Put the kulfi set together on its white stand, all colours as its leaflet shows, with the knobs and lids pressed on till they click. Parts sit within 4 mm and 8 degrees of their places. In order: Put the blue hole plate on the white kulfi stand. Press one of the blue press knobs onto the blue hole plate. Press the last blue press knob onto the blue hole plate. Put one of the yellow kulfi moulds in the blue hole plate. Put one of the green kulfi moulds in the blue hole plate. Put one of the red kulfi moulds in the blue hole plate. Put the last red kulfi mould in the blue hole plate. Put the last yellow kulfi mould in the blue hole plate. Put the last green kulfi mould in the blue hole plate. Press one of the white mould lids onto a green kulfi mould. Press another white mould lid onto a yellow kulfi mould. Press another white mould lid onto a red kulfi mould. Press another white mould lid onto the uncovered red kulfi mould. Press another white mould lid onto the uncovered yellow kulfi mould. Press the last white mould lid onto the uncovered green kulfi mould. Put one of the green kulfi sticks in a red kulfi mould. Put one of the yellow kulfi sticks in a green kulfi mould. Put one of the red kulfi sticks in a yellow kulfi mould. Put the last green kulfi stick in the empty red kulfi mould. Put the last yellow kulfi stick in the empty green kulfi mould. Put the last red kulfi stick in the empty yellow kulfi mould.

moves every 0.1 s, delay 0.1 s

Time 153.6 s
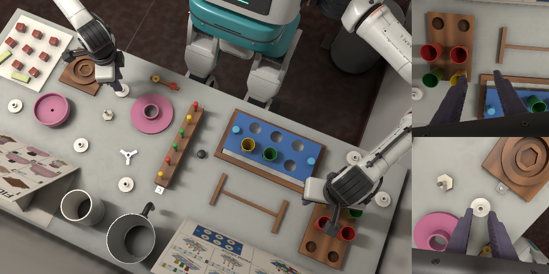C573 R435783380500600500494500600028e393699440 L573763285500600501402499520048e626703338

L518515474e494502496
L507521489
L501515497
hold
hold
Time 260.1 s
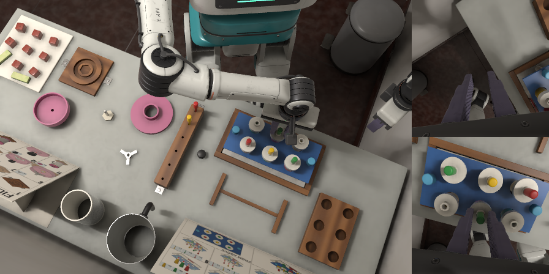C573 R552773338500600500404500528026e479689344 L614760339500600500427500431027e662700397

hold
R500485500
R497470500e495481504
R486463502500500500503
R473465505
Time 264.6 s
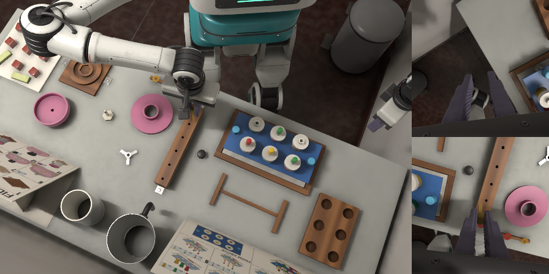C573 R494759349500600500404500528013e419685365 L614760340500600500427500431027e662700397

R547474495
R550480495
R551484496
R552486496e548487486
R553491495e549490489
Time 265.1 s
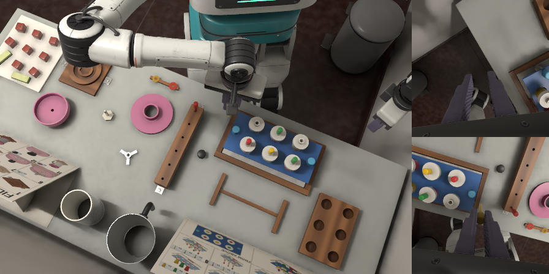C573 R517747347499600500404499528013e443675354 L614760339500600500427500431027e662700397

R549498495e546496491
R531511497
R512519498
R501515499
hold
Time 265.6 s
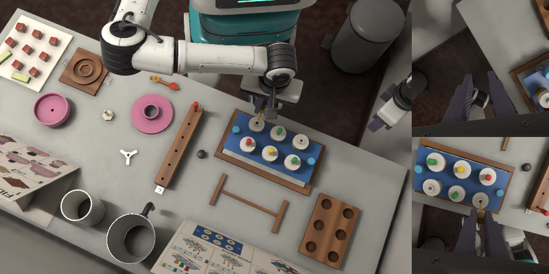C573 R537749345499600500404499528013e463674349 L614760339500600500427500431027e662700397

hold
hold
R500505501
R500511501
R500514501
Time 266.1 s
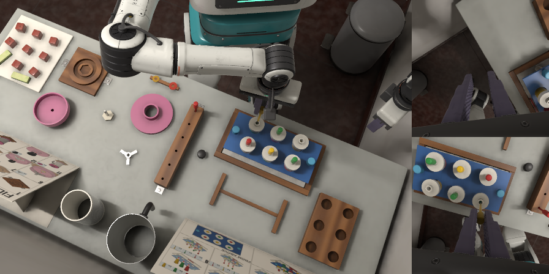C573 R537752345500600500404500528013e462675348 L614760340500600500427500431027e662700397

R500514500
R500517500
R500522500
R500528499
R499532499
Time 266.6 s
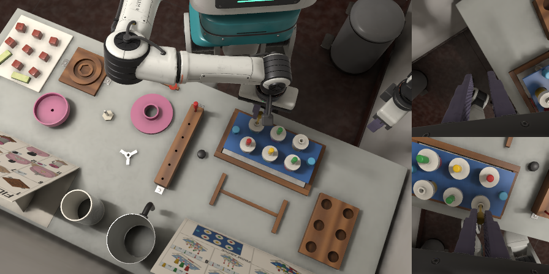C573 R537762345500600500404500528013e463679347 L614760340500600500427500431027e662700397

R500526500
R500517500
R500510500e501502499
R500505500500500500513e500499500
hold
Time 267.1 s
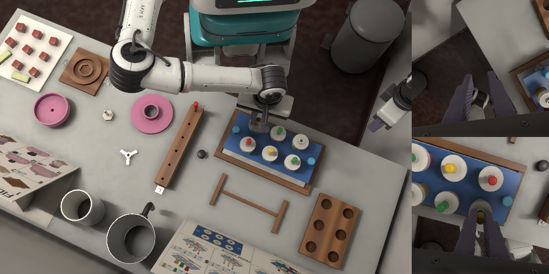C573 R537772345500600500404500528013e464685345 L614760339500600500427500431027e662700397

hold
hold
hold
hold
R499484500
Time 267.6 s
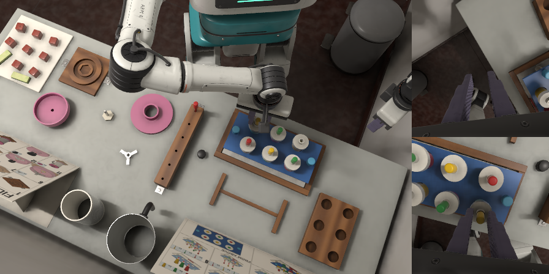C573 R537773345500600500404500528026e464685345 L614760340500600500427500431027e662700397

R496470501
R482469507500500500503
R464476513
R453484515
R450491517e449494518
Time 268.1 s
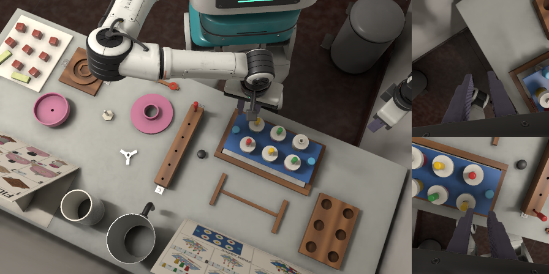C573 R526760349500600500404500528026e455679348 L614760339500600500427500431027e662700397

R449496518e449497522
R448499518e449503525
R449505517e450509527
R454512515e455512527
R471519510
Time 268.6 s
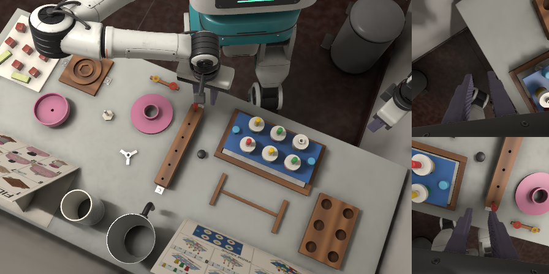C573 R499759358501600500404501528029e427679361 L614760339500600500427500431027e662700397

R489522505
R498515501
R500505500500500500500
hold
hold
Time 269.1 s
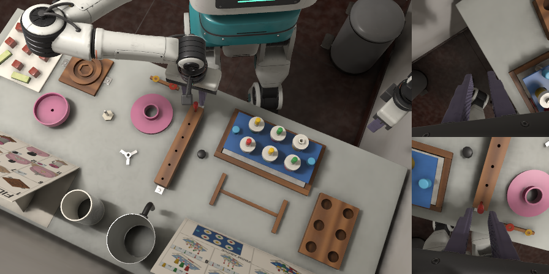C573 R493766360500600500404500528029e420684364 L614760339500600500427500431027e662700397

R500510500
R500521500
R500524500
R500521499
R500515500
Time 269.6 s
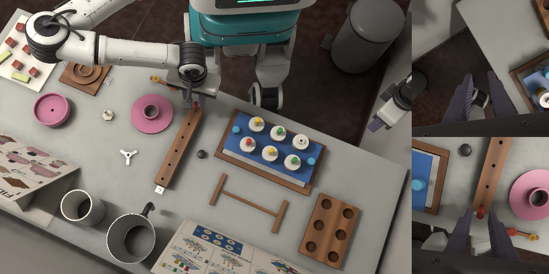C573 R493774360500600500404500528029e420688363 L614760339500600500427500431027e662700397

R499510500
R500505500
hold
hold
R500499500500500500471
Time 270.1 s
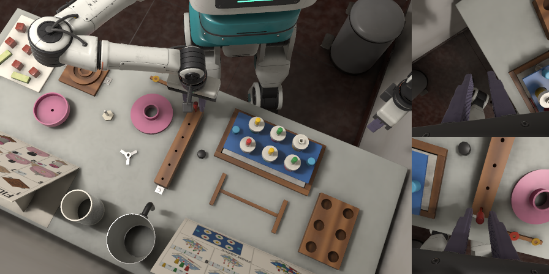C573 R493778360500600500404500528029e421691362 L614760339500600500427500431027e662700397

hold
hold
hold
hold
hold
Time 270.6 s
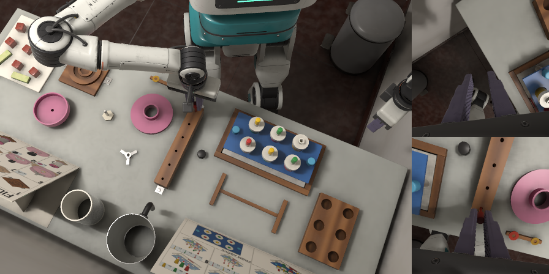C573 R493778360500600500404500528013e421690362 L614760340500600500427500431027e662700397

hold
hold
R501485500
R501468499e497481508
R504456498
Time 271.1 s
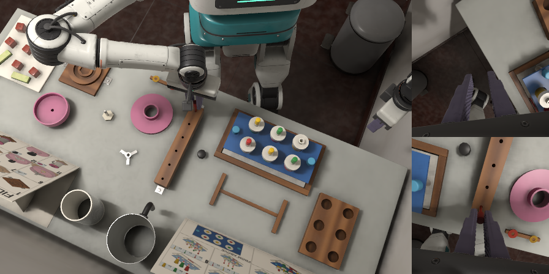C573 R493774360500600500404499528013e421689362 L614760339500600500427500431027e662700397

R509452497
R518454493
R529459489
R538468486e539477483
R544476484e543480482
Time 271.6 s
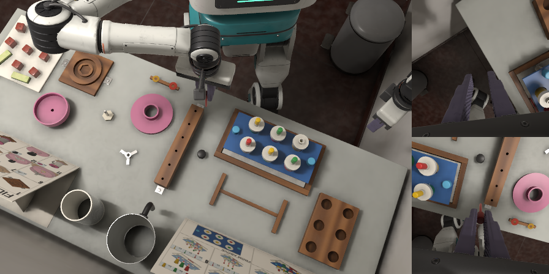C573 R503750356500600500404500528013e426677362 L614760339500600500427500431027e662700397

R547483482e546486482
R548489481e547491484
R549493481
R550496480
R550498480
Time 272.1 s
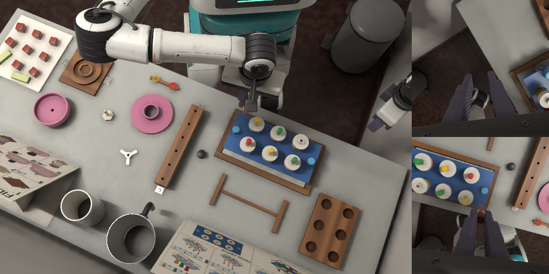C573 R529742346499600501404499528013e452670353 L614760340500600500427500431027e662700397

R550499480
R550500480
R550502480e551506501
R549507480
R544511482
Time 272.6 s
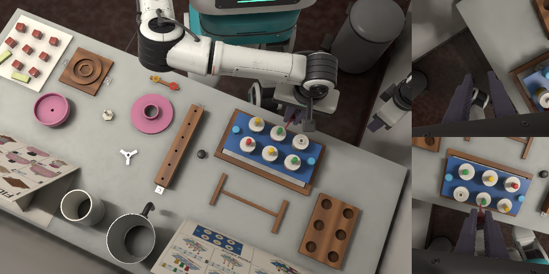C573 R557742336499600501404499528013e480672350 L614760339500600500427500431027e662700397

R528517488
R511521494
R501514497
R499505499
hold
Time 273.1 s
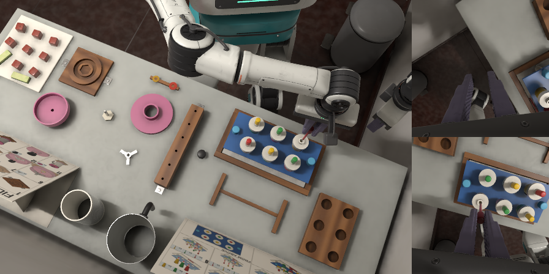C573 R567750331500600500404500528013e494679350 L614760339500600500427500431027e662700397

hold
R501505501
R501511502
R501514502
R500514501
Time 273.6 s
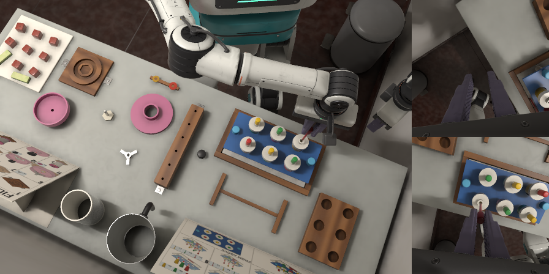C573 R567752332500600500404500528013e494680350 L614760339500600500427500431027e662700397

R500517500
R500522499
R500529500
R500532500
R500527499
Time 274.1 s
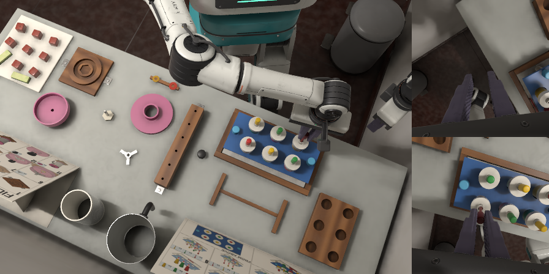C573 R567766332500600500404500528013e494685348 L614760339500600500427500431027e662700397

R500518500
R500509500
R500504500500500500513
hold
hold
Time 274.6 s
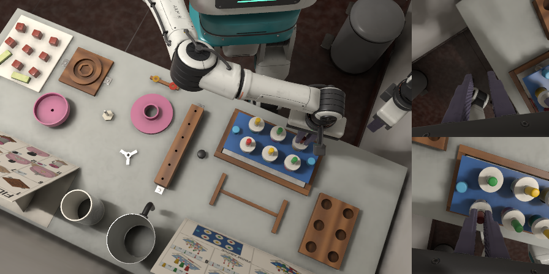C573 R567772332500600500404500528013e495690348 L614760340500600500427500431027e662700397

hold
hold
hold
hold
hold
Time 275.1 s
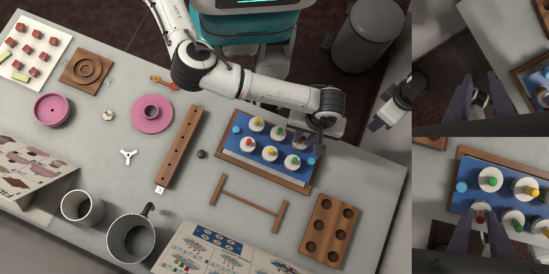C573 R567773332500600500404500528026e495690348 L614760340500600500427500431027e662700397

R500486500
R498472501500500500540e497482503
R490464505500500500540
R481462511500500500540
R472465516500500500537
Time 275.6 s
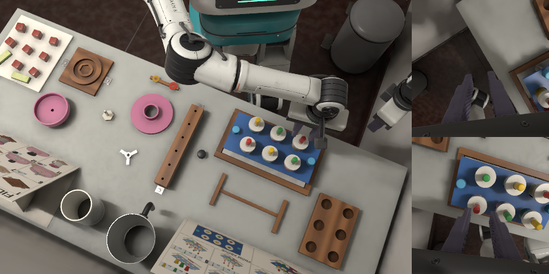C573 R564760333500600500404500528044e493684348 L614760340500600500427500431027e662700397

R466471519
R465474520
R466476520
R472481517
R480487512
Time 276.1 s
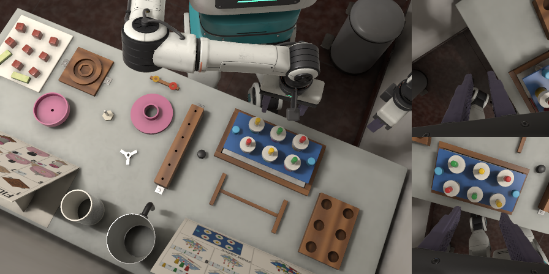C573 R547745344501600499404501528070e473672349 L614760340500600500427500431027e662700397

R490494506
hold
R500500500
hold
hold
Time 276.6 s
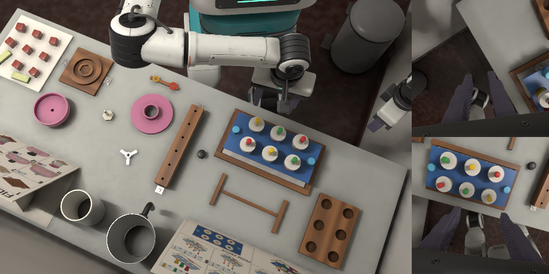C573 R543743346500600500404500528070e468670350 L614760339500600500427500431027e662700397

hold
hold
hold
hold
hold
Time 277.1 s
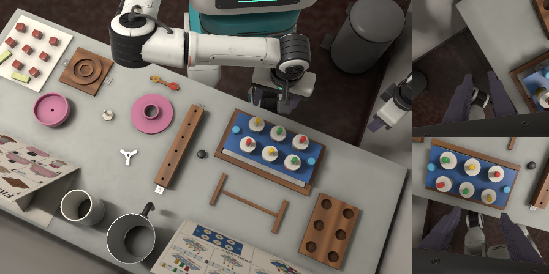C573 R543743346500600500404500528070e468670350 L614760339500600500427500431027e662700397

hold
hold
hold
hold
hold
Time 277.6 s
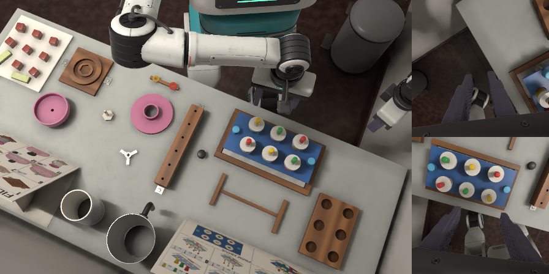C573 R543743346500600500404500528070e468670350 L614760339500600500427500431027e662700397

hold
hold
hold
hold
hold
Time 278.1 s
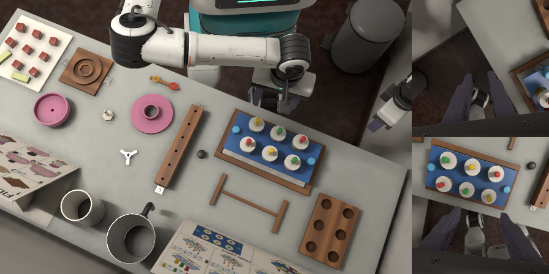C573 R543743346500600500404500528070e468670350 L614760339500600500427500431027e662700397

done
